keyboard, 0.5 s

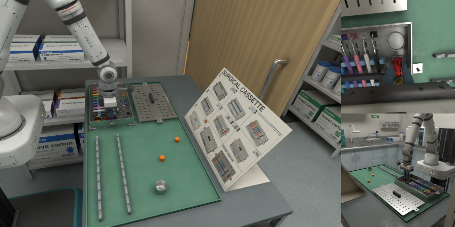R -205 603 740, 0 100 0, 29 0 -96, 19. Base. Camera 640, 6 60 80, 100 -10 0

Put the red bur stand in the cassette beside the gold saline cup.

> f4 z15
